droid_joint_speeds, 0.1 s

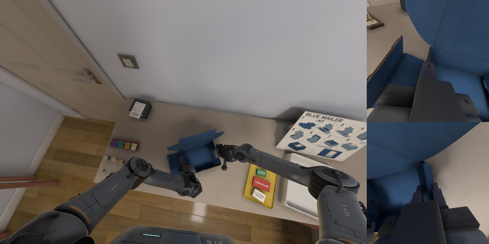R joints 44 43 -100 89 -24 -27 97, 386 -187 927, 23 21 -95, 33 -93 -13, 27. L joints 33 -5 -129 61 3 -99 144, 311 25 929, 77 41 -49, 46 -89 0, 2. Torso joints 734. Base. Head 5 69. Camera 216 5 1841, 36 3 -93, 9 -100 0

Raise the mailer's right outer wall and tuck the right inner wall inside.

[-0.25, -0.04, -0.27, -0.03, 1.13, -0.43, -0.62, 0.80, 0.00, 0.01, 0.00, 0.02, 0.00, -0.01, 0.00, 1.00, -0.001, 0.000, 0.000, 0.00, 0.00, 0.00]
